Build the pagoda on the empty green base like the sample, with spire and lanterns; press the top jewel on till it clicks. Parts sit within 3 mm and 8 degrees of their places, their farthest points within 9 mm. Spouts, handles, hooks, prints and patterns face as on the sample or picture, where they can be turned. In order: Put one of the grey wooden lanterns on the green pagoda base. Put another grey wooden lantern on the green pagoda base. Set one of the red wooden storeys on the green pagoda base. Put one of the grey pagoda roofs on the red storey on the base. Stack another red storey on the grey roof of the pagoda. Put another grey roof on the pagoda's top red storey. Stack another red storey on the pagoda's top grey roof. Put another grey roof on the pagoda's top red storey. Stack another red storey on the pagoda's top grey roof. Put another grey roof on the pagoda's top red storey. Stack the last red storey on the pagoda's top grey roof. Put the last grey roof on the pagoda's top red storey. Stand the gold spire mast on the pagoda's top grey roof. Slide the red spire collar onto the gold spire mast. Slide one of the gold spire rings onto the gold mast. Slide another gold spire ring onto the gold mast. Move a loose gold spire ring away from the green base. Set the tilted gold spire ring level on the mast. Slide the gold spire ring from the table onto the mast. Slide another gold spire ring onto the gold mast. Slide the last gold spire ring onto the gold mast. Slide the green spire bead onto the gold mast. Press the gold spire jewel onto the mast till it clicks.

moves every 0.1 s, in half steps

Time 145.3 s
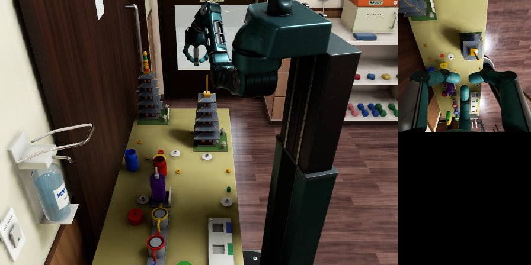C535 R493665614502600499585498447021t500481637i516509636m484509636e519649556

R423518472499464502500t500492500
R427532474499464502500
R428544474501464503500
R428550474501464503500
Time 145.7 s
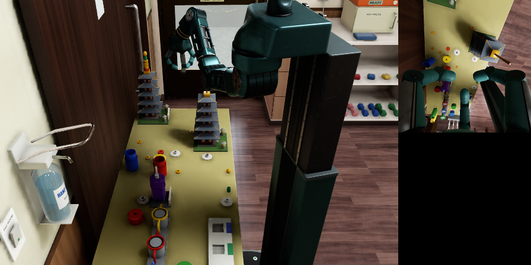C535 R477671609501600500596499472037t500473637i523513637m477513636e511651553

R431554473500464500500
R433556474500464500500
R437556475499462502500
R439554476501464503500
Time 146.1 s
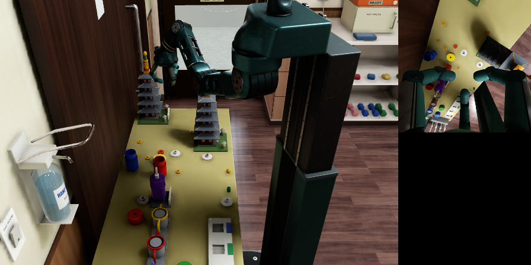C535 R462683603501600500600499500038t500472637i523513637m477513637e504654549

R444550478501468503500
R450546480499470502500
R463532485499478502500
R476520491499486502500
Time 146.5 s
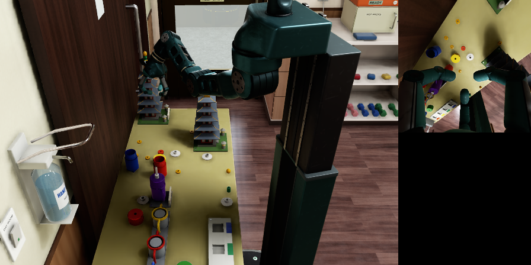C535 R452693599500600500598500521038t500473637i523513637m477513637e499653547

R491510496
R498502499
R500498500502500501500
hold
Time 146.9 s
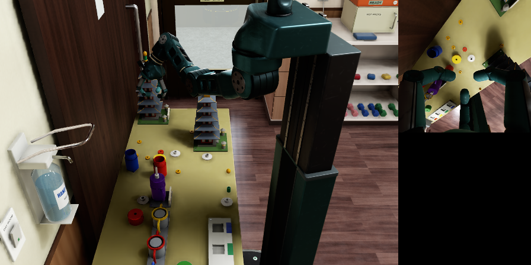C535 R450694598500600500597500524038t500473637i523513637m477513637e499653547

hold
hold
R500506500
R502512501e500512500
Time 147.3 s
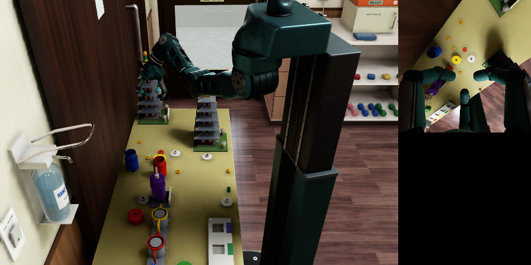C535 R450695598500600500597500524038t500473637i523513637m477513637e499653547

R503522499e500524500
R501530498e500532500
R498538499e500534500
R498544499e500538500
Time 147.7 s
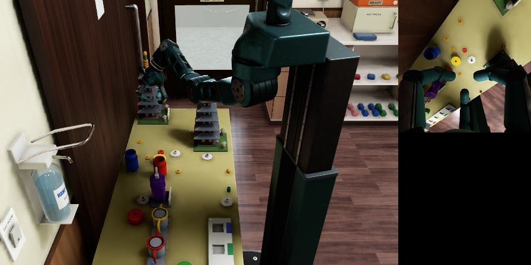C535 R450701598500600500597500524038t500473637i523513637m477513637e499659547

R500544500e500538500
R500538500e500536500
R500536500e499536502
R500536500e499538502
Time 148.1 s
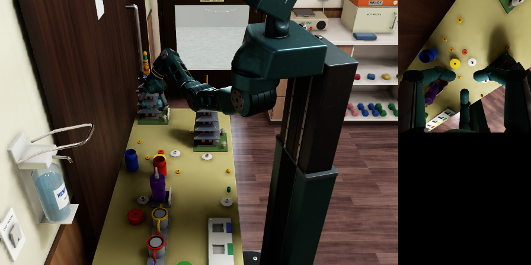C535 R450711598500600500597500524038t500473637i523513637m477513637e499667547

R500540500e500540500
R500538500e500540500
R501540498e500540500
R501534498e500536500
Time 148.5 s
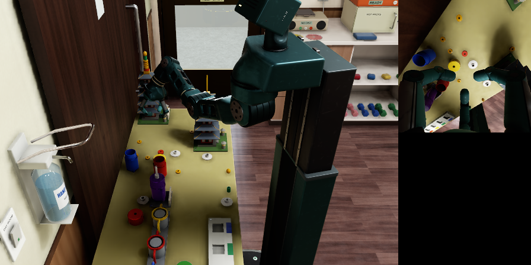C535 R450720598500600500597500524038t500473637i523513637m477513637e499676547

R500534500e500534500
R500536500e499536502
R500538500e499538502
R500536500e499538502
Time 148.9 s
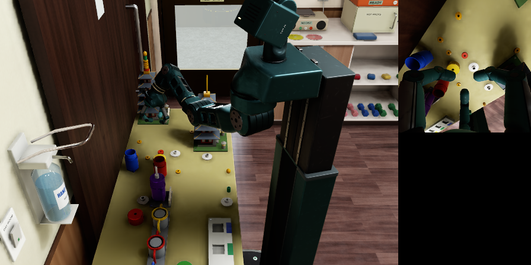C535 R450727598500600500597500524038t500473637i523513637m477513637e499684547

R500536500e499538502
R500536500e500538500
R501538498e500538500
R501538498e500536500
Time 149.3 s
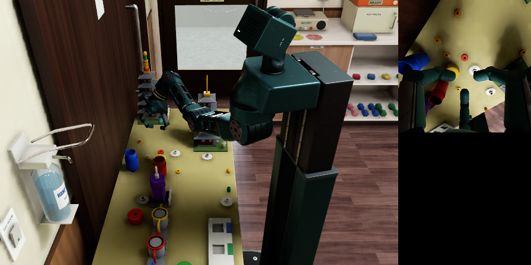C535 R450736598500600500597500524038t500473637i523513637m477513637e499692547

R500534500e499534502
R500536500e499536502
R500536500e499536502
R500538500e500538500
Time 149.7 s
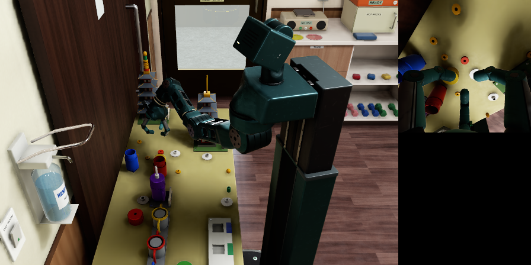C535 R450744598500600500597500524038t500473637i523513637m477513637e499700547

R500536500e499538502
R500538500e499540502
R500540500e500540500
R501540498e500538500
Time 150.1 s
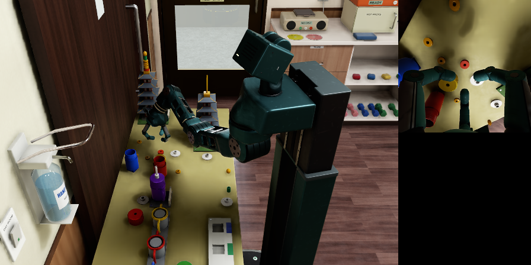C535 R450752598500600500597500524038t500473637i523513637m477513637e499709547

R501536498e500536500
R500534500e499534502
R500534500e499534502
R500528500e499532502
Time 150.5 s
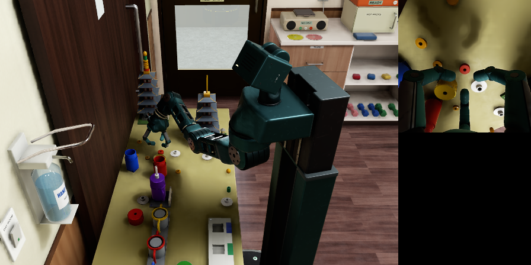C535 R450760598500600500597500524038t500473637i523513637m477513637e499716547

R500520500e499530504
R500510500e499520502
hold
hold
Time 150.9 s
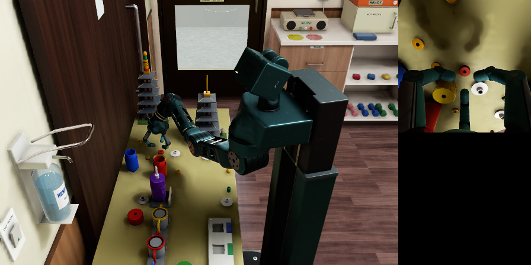C535 R450761598500600500597500524038t500473637i523513637m477513637e499721547

hold
hold
hold
R501514498
R503526499
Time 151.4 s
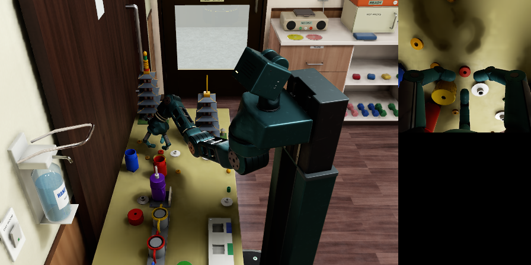C535 R450763598500600500597500524038t500473637i523513637m477513636e499721547

R503534499
R501536498t500504500i497499500m502499500
R501534498498500499500t500506500i496497500m504497500
R500530500
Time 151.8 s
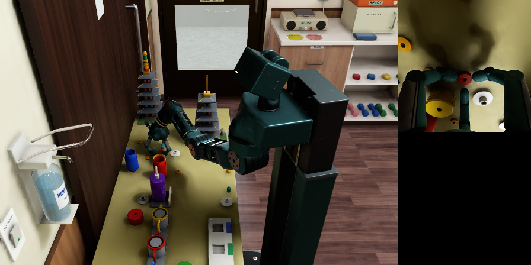C535 R451771598500600499597500524031t500477637i521512637m479512637e500723546

R499520502t500504500i495497500m504497500
R500514500t500503500i495497500m504497500
Rt500503500m504497500
R501504498t500501500i499500500m501500500
Rt500501498i496498497m504498497
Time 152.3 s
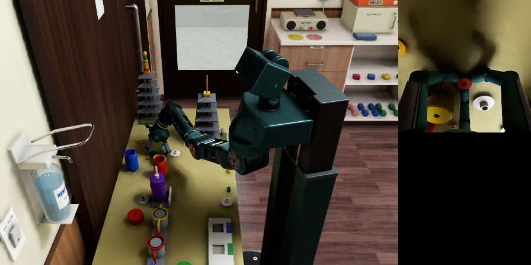C535 R451773598500600500597500524024t500480637i517510637m482510637e500723546

Rt500504496i492496494m508496494
Rt500506496i490494493m511494493
R500500500m510494494
R500488500500502500500
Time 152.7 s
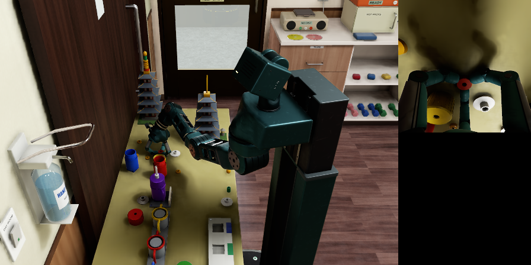C535 R451773598500600499597500524022t500480635i516509635m483510635e500724546

R502472501500504500500
R510446506500512500500
R521426512500518500500
R530412516500524500500
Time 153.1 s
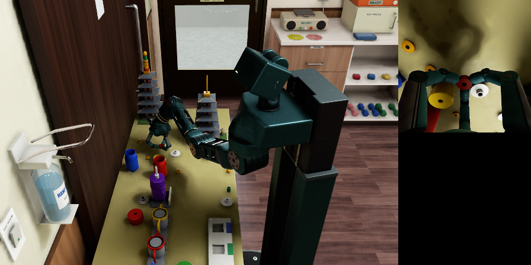C535 R453763599500600499599500516022t500480635i516509635m483510636e500723547

R537406521500526500500
R537402521501526498500
R536402518501528498500
R537400516500528500500
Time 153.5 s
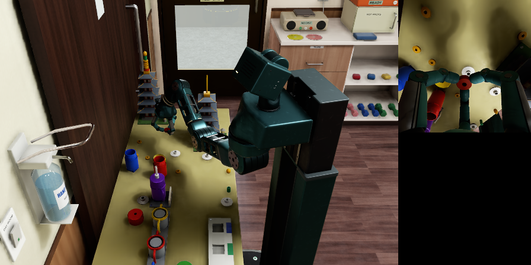C535 R461742604500600500600500496022t500480635i516509635m483510636e503717551

R535402516500528500500
R535402516500528500500
R535400516500528500500
R535402516498528499500
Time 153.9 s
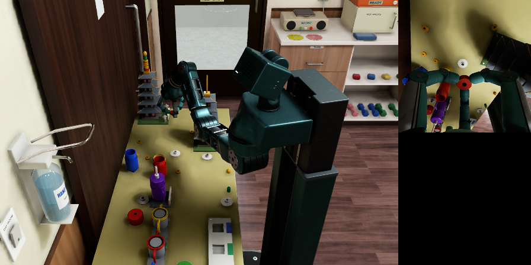C535 R467723607500600500598500478022t500480635i516509635m483510636e505705556

R535402514499528497500
R538402513501528498500
R540402513500530500500
R541404516500530500500
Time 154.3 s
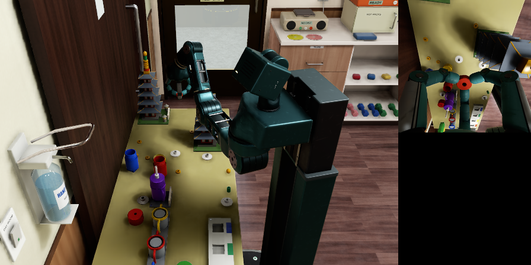C535 R476699610500600499589500455022t500480635i516509635m483510636e508689560

R545406516501528498500
R551410518501530498500
R555414517502532501500
R566430519502530501500
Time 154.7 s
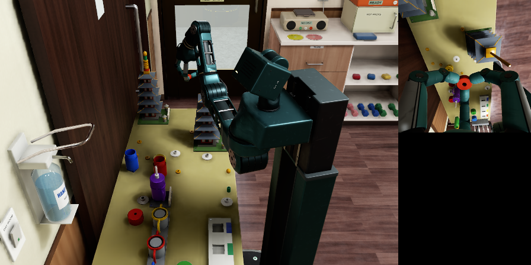C535 R486681614500600499578499438022t500480635i516509635m483510636e513672562

R574448520501528498500
R574480520501524498500
R564506517500520500500
R544522513500514500500
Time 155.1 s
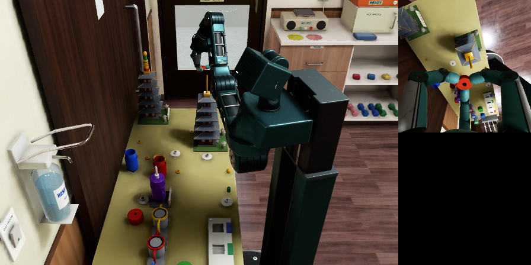C535 R501673618500600500564499424022t500480635i516509635m483510636e521666563

R523526507500508500500
R508516501501504498500
R501506498
hold
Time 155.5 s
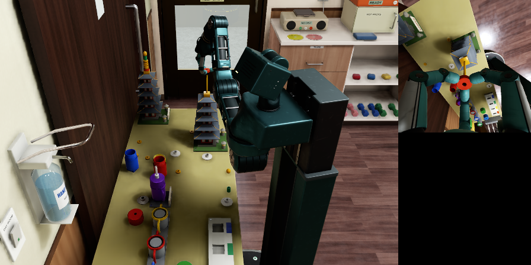C535 R506677619501600500560499420022t500480635i516509635m483510636e523670564

hold
R500508500
R503516499
R503520499
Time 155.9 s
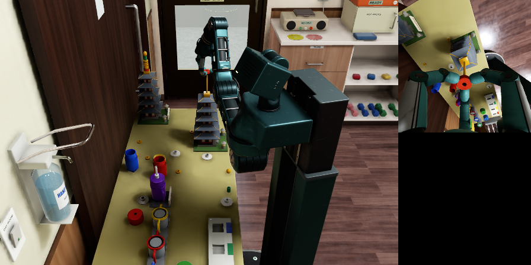C535 R506679619501600500560499420022t500480635i516509635m483510636e523672564

R500518500
R500518500
R500520500
R501532498499500502500
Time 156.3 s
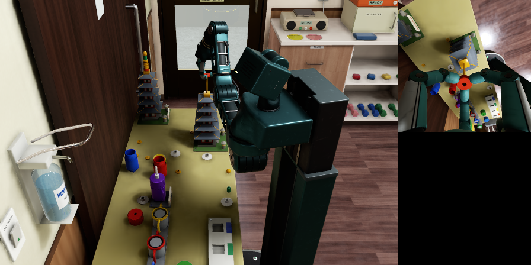C535 R506683619501600500560499420022t500480635i516509635m483510636e523677564

R501544498
R500550500
R500552500
R500550500
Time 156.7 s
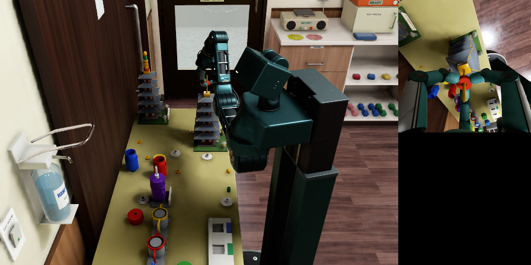C535 R506693619500600500560500420022t500480635i516509635m483510636e523687564

R500544500
R500536500i492494495m509494494
R500528500
R501522498
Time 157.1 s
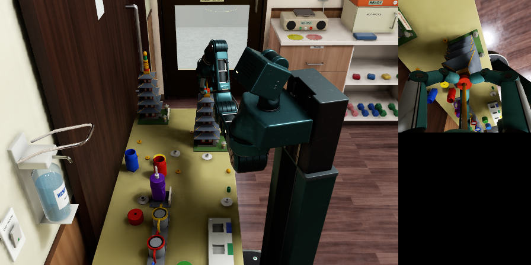C535 R506702619500600500560500420022t500480635i516509635m483510636e523695564

R501514498i492494495m509493494
R500508500i492494495m509493494
Ri492494494m509493494
Ri492494494m509493494
